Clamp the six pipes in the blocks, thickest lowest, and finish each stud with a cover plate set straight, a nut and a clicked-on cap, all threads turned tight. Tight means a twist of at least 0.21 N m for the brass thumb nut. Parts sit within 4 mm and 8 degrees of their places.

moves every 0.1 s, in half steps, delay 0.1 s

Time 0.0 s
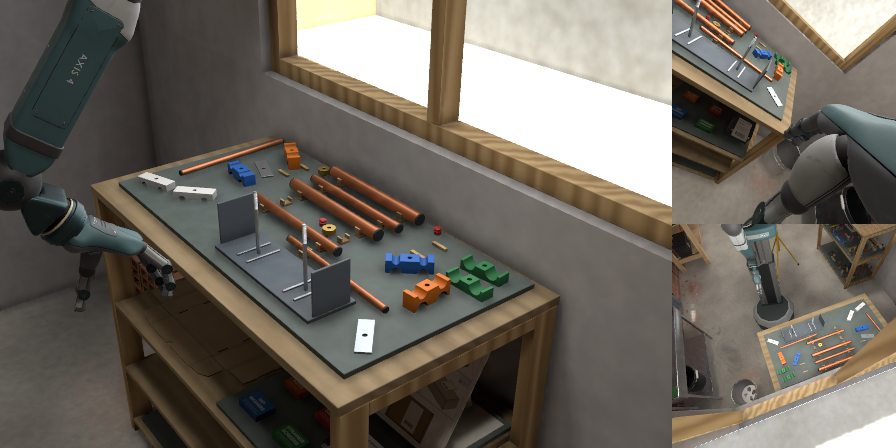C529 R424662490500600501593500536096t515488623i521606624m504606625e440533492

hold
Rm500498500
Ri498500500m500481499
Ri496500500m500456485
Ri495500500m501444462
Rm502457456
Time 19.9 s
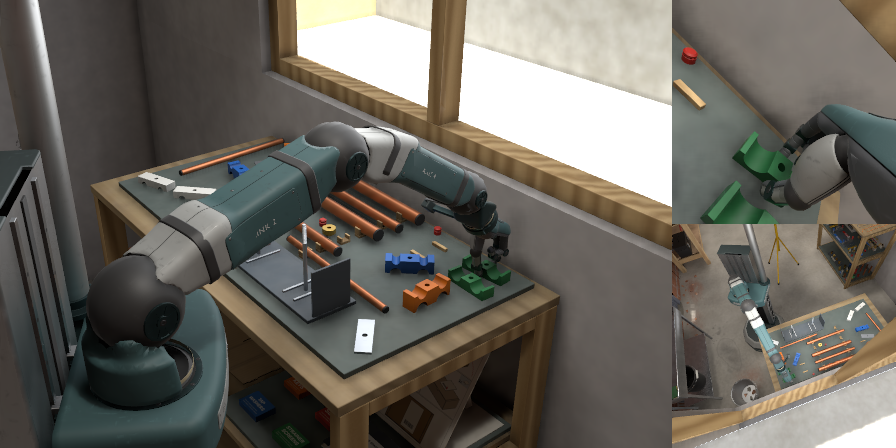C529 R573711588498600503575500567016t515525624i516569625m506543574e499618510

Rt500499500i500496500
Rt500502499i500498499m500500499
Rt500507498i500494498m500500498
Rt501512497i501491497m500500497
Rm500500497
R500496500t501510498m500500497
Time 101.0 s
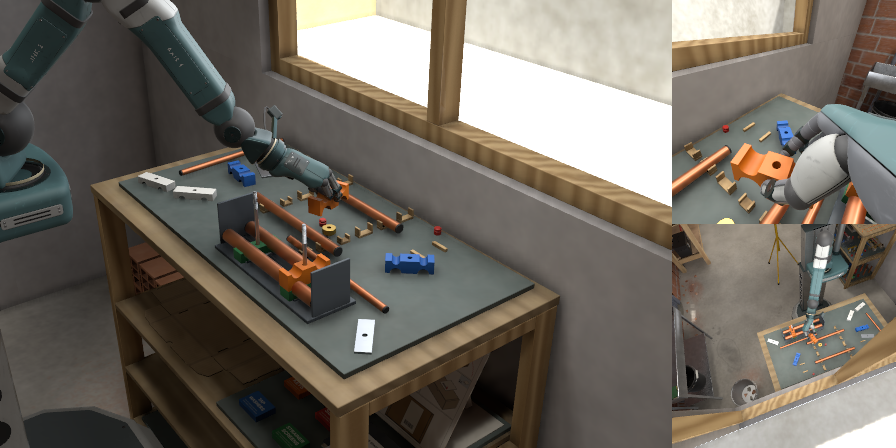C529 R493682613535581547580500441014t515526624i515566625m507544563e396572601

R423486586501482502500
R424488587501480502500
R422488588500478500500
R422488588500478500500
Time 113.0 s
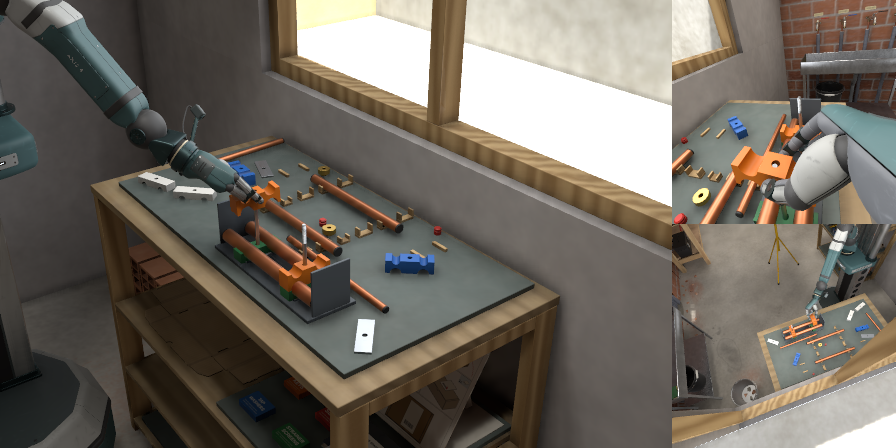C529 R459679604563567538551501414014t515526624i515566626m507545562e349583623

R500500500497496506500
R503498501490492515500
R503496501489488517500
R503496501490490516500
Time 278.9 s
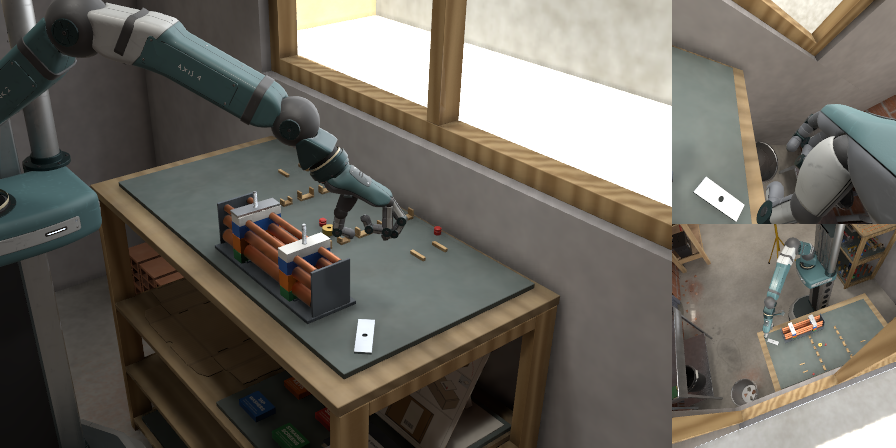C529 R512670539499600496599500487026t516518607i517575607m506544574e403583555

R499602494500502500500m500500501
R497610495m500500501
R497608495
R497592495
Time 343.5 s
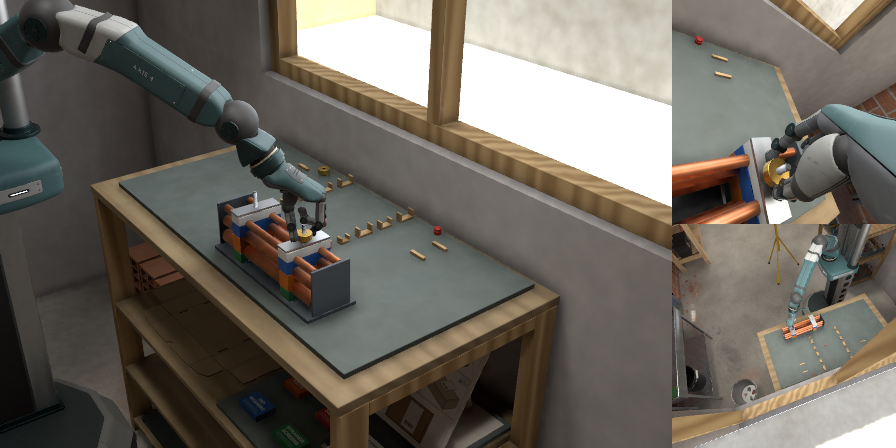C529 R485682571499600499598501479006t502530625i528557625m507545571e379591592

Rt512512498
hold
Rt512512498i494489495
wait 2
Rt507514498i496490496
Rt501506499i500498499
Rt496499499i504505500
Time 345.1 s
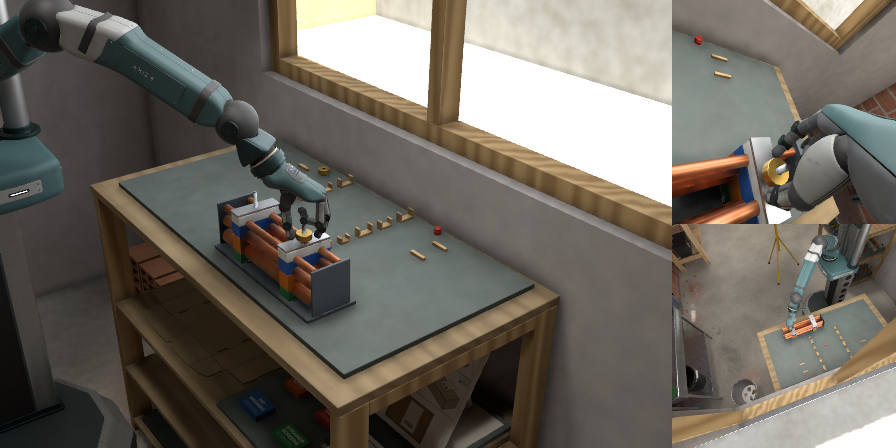C529 R485682571499600499598501479018t507523625i523568625m507544571e379591592

Rt507509500i494499500
Rt502507500i498494500
Rt500502499i499493499
Ri500494500
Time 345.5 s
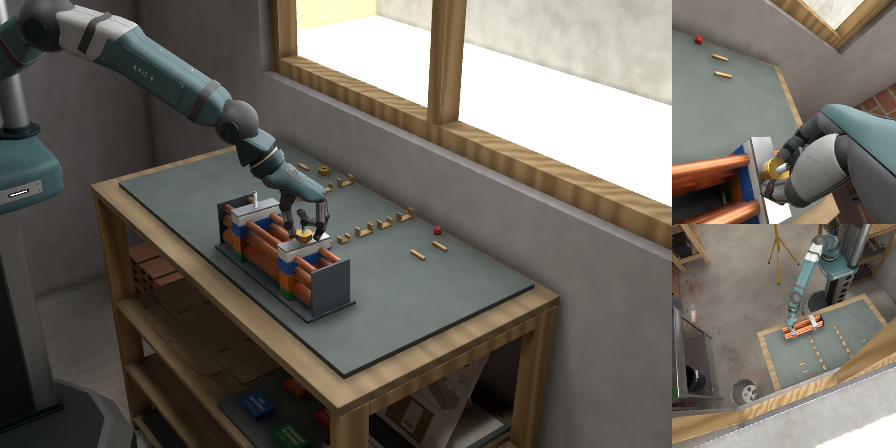C529 R485682571499600500598501479015t515525625i515568626m506544574e379591592

Rt501505499i500497499
Rt501512498i501493498m500500499
Rt502518496i502488496m500500497
Rt502520495i502484495
Rm500500497
Rm500500497
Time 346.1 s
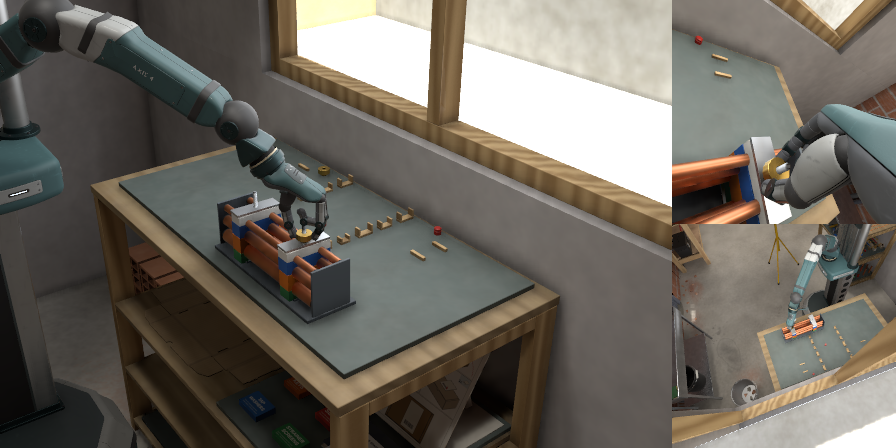C529 R485682571499600500598501479013t515526625i515565625m506544572e379591592

Rm500500497
Rm500500497
hold
Rm500500497
hold
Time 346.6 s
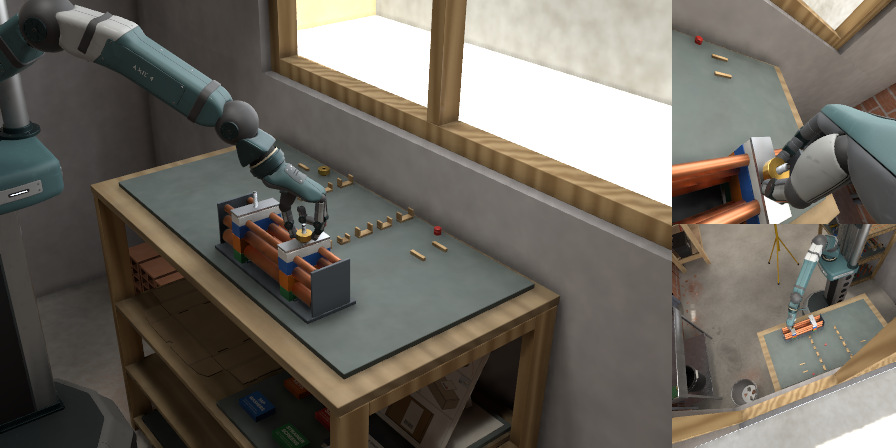C529 R485682571499600500598501479013t515526625i515565625m506544568e379591592

Rt501519495m500500497
hold
Rm500500497
hold
hold
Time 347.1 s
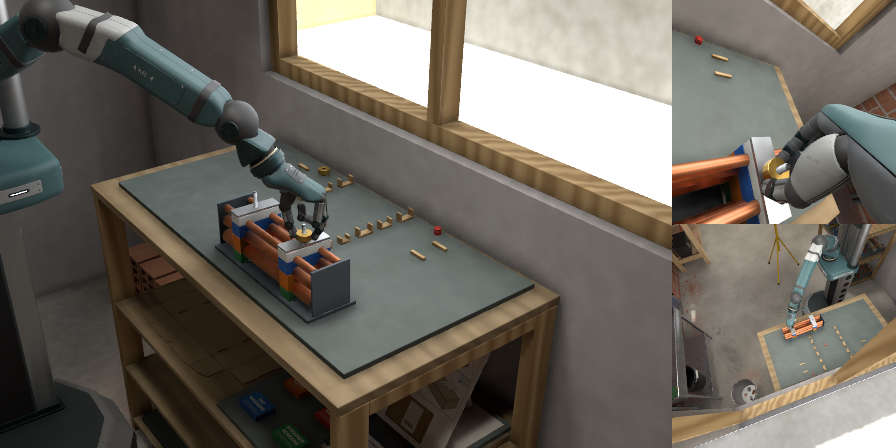C529 R485682571499600500598501479013t515526625i515565625m506544564e379591592

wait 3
Rt501513497i502488497m500500501
Rt500499500i500501500m500500502
Rt499495500i501505500m500500503
Rt494497500i505504500m500500503
Rt488501500i511500500
Rt484506500i515495500m500500502
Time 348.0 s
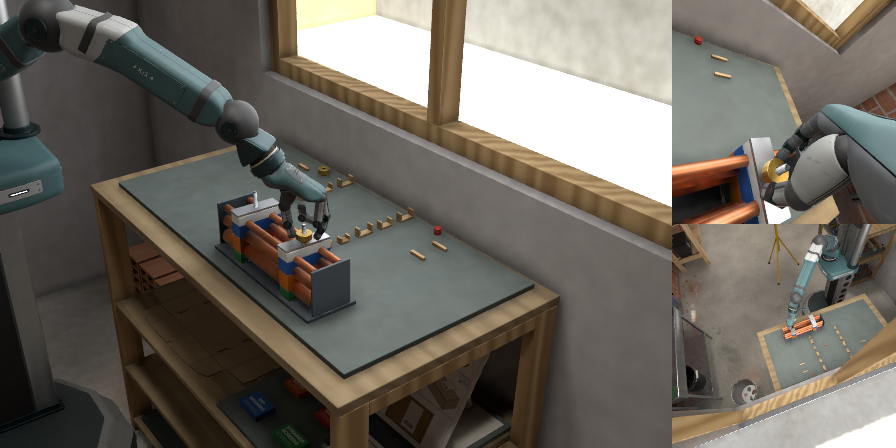C529 R485682571499600499598501479019t512522625i518569625m506544566e379591592

Rt487508500i513492500
Rt496510500i505491499m500500502
Rt506514499i496487497
Rt513517498i491484495
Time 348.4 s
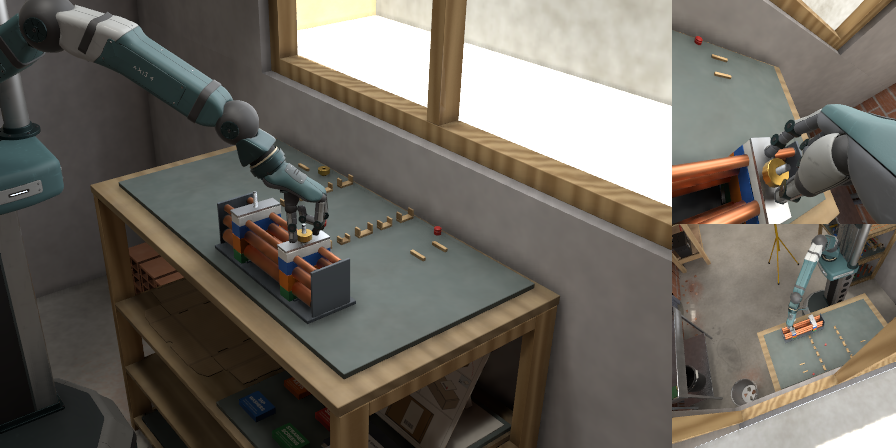C529 R485682571499600499598501479007t498530625i532560625m506544568e379591592

Rt515512499m500500501
Ri493489496
Rt515511499
Rt516512498i493489495
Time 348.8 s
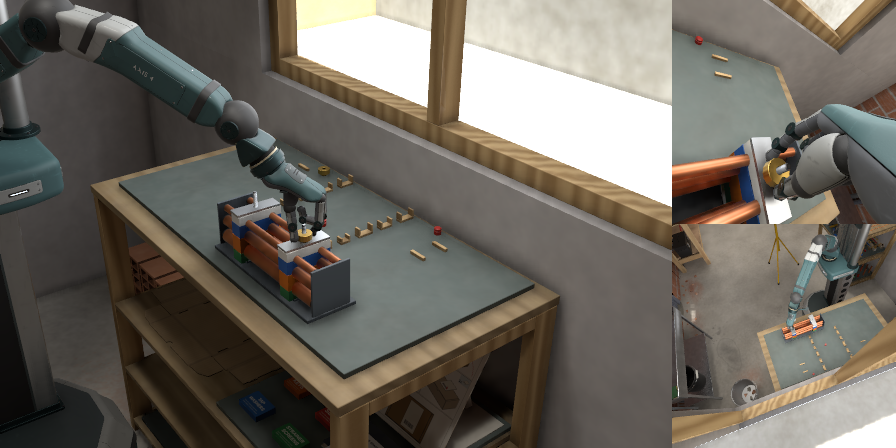C529 R485682571499600499598501479005t500531625i528558625m506544569e379591592

Rt516513497i493489495
Rt515515495i493489494
Rt515516495m500500501
Rt516517495i495487495
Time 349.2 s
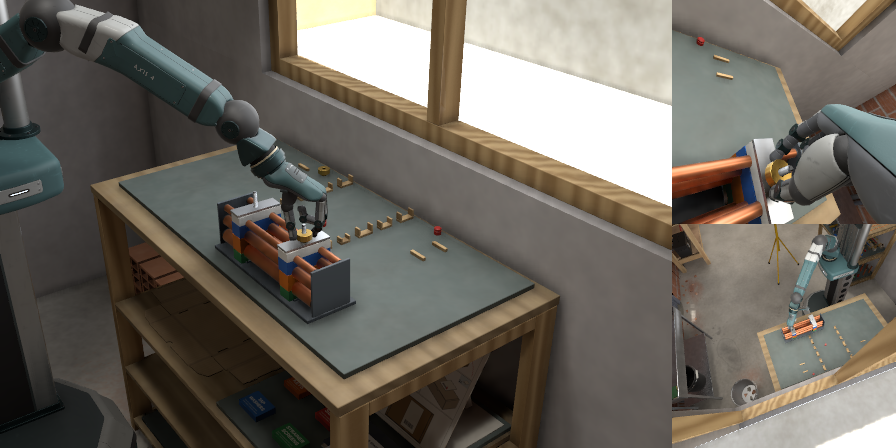C529 R485682572499600499598501479010t505527625i522561625m506544569e379591592

Ri496486495
Rt509499500i495503500
Rt508497500i497505500
Rt508496500i499506500
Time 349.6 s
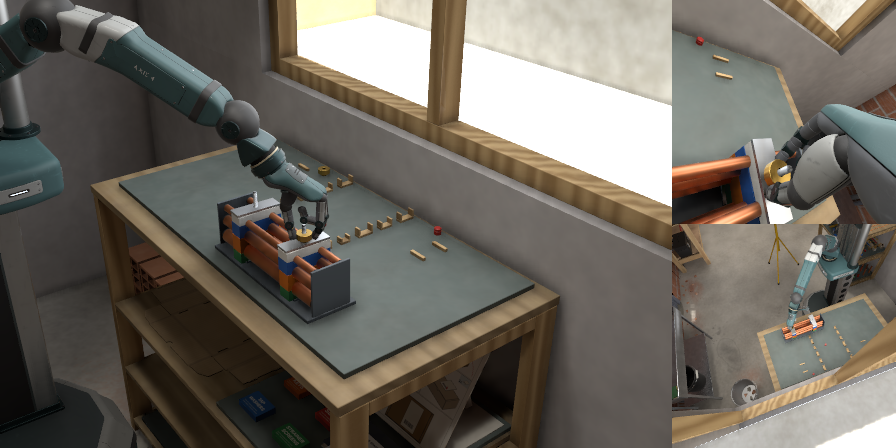C529 R485682572499600499598501479015t509524625i516564625m506544570e379591592

Rt500498500i502504500
Rt492500500i509501500
Rt486505500i514496500
Rt485508500i515493500
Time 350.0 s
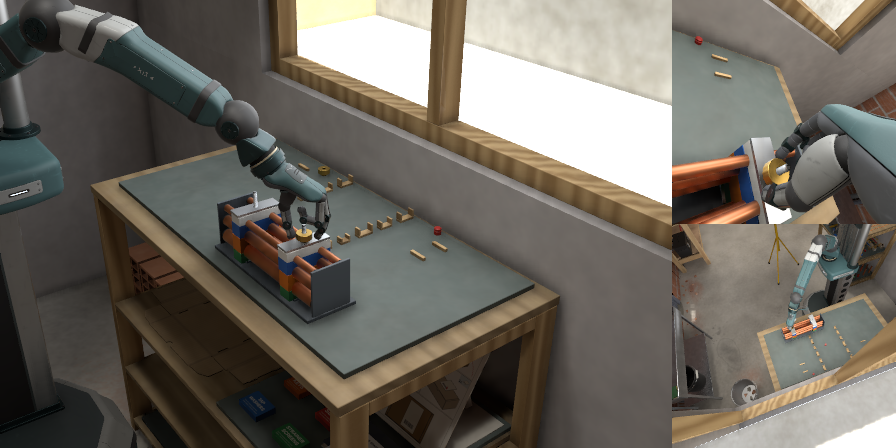C529 R485682571499600499598501479019t509522625i521569625m506544570e379591592

Rt491509500i508491500
Rt502512500i499489498
Rt511516499i492485496
Rt513517498i491484495
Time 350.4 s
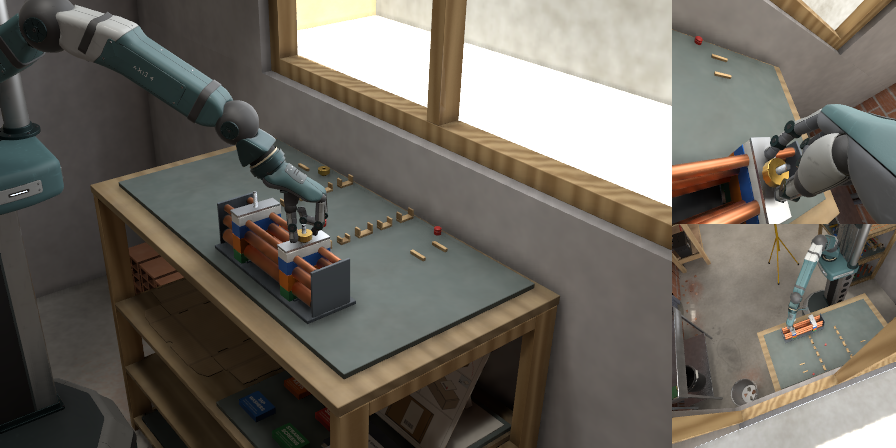C529 R485682571499600500598501479005t499531625i530558625m506544570e379591592

Rt514511499i493489496
Rt515511499
Rt516511498i493489495
Rt516513497
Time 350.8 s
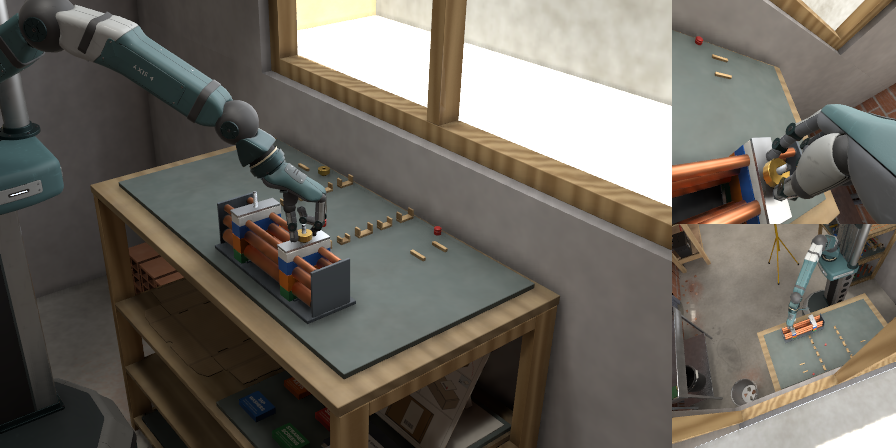C529 R485682571499600499598501479006t501530625i528558625m506544570e379591592

Rt515515496i493489494
Rt515516495i493489494
hold
Rt515518495i496487495
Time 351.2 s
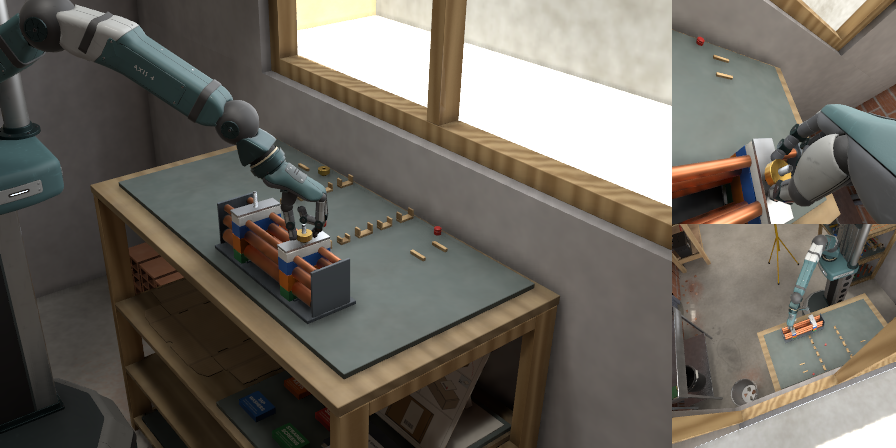C529 R485682572499600499598501479010t506527625i521562625m506544570e379591592

hold
Rt509513497i498490497
Rt509503499i498500499
Rt509495500i498507500
hold
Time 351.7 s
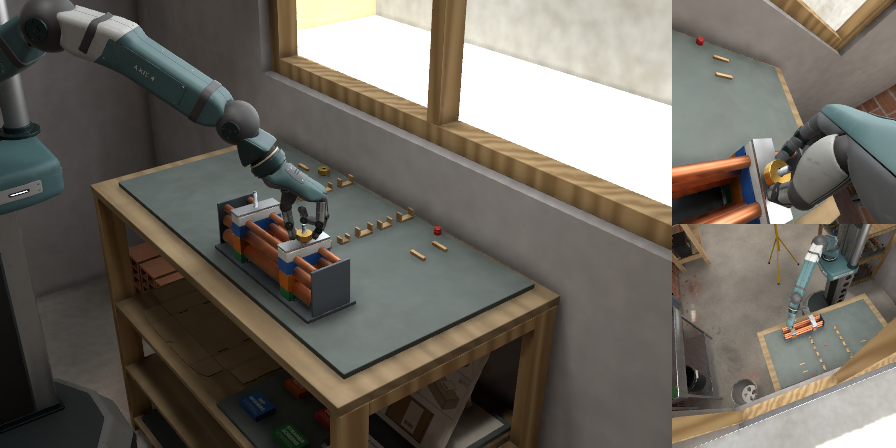C529 R485682572499600499598501479014t508525624i516564625m506544570e379591592

hold
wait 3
Rt500501500i500501500m500500502
Rm500499504
hold
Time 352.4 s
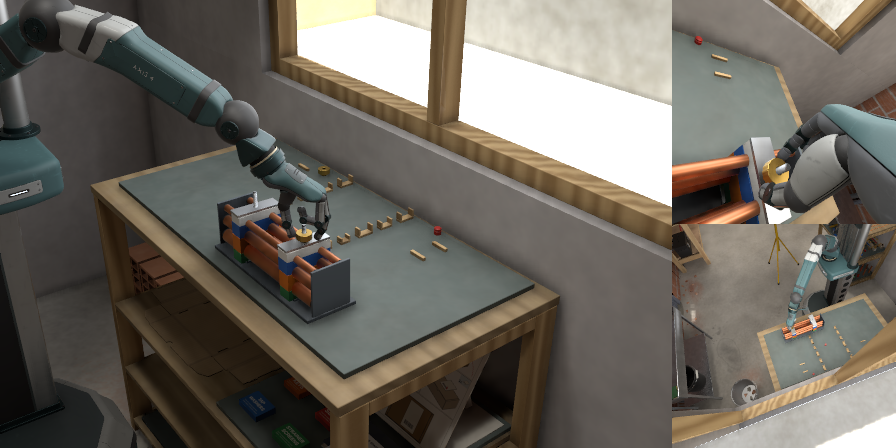C529 R485682571499600499598501479020t515522624i516570625m506544570e379591592

Rt500506500i500497501m500500503
hold
hold
Rt500499500i500494500
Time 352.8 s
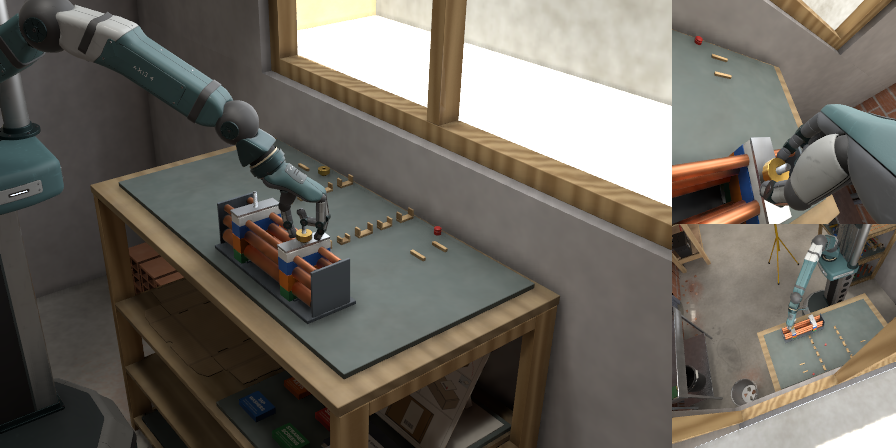C529 R485682571499600500598501479016t515525625i516569626m506543574e379591592

Ri500493500
hold
Rt500509498i500495498m500500499
Rt501515496i501490496m500500497
Rt501520495i502485494
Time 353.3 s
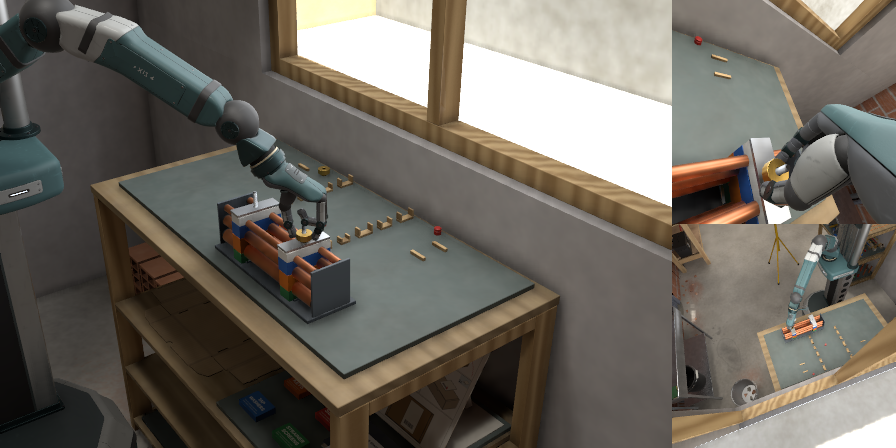C529 R485682571499600499598501479014t515524625i515565626m506544574e379591592

Rm500500497
Rt501517496m500500497
Rm500500497
Rm500500497
hold
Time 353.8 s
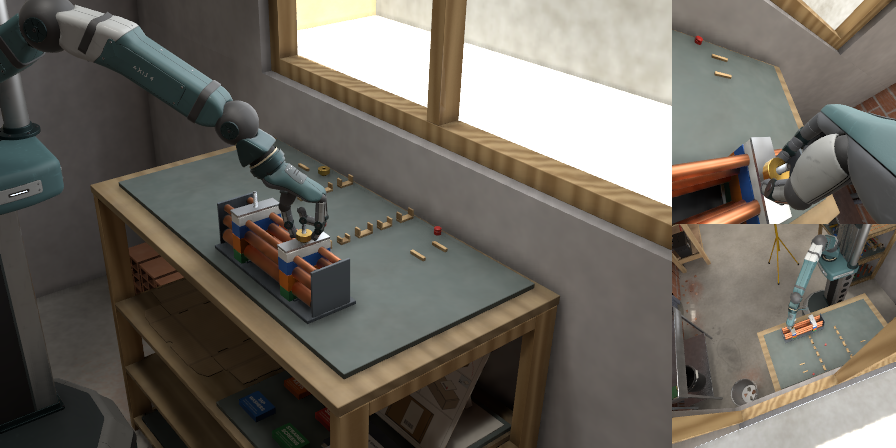C529 R485682571499600500598501479013t515526624i515564625m506544570e379591592

Rm500500497
hold
hold
Rm500500497
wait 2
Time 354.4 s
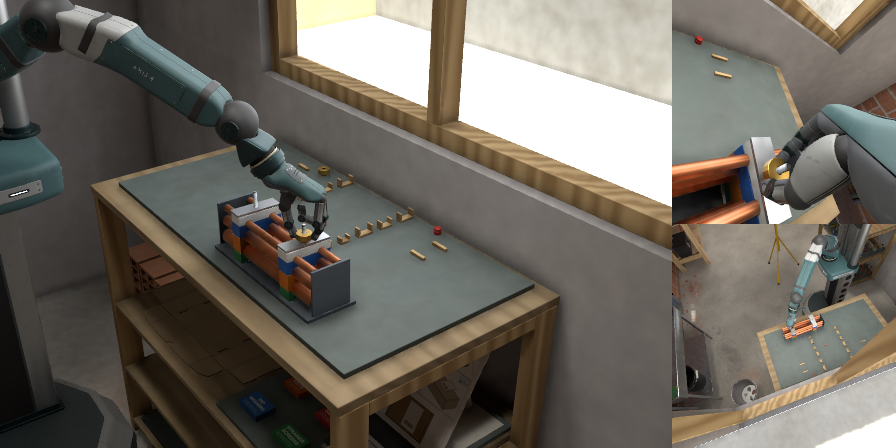C529 R485682571499600500598501479013t516526624i515564625m506544565e379591592

Rt501510497i502490497m500500502
Rt500497500i500503500m500500504
Rt498495500i501505500m500500504
Rt493497500i506503500m500500504
Rt487502500i512499500
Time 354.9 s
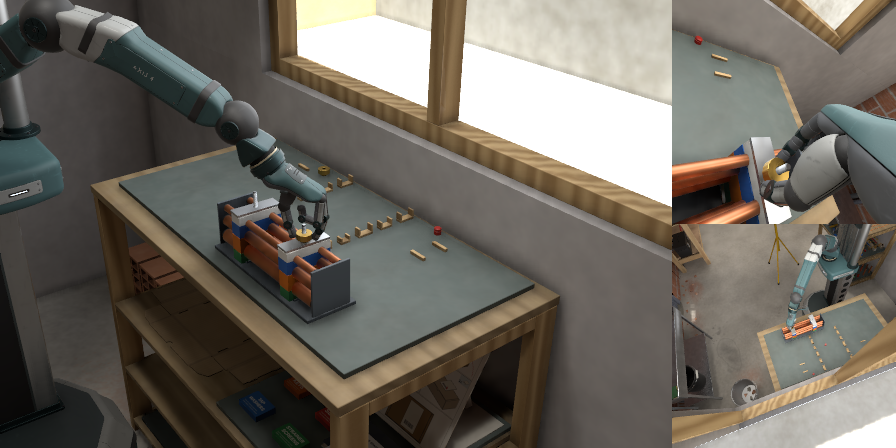C529 R485682571499600500598501479017t515523624i515567625m507544567e379591592

Rt484506500i515494500m500500502
Rt488508500i511492500m500500502
Rt497510500i503490499
Rt508514499i495486497
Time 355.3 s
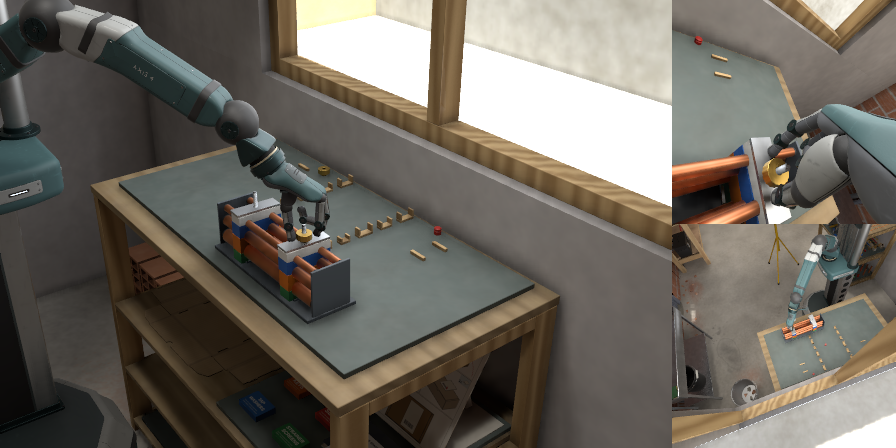C529 R485682571499600499598501479012t499527625i531563625m507544570e379591592

Rt513517498i492484495m500500501
Rt515511499i493488496
hold
Rt515511498i492489495m500500501
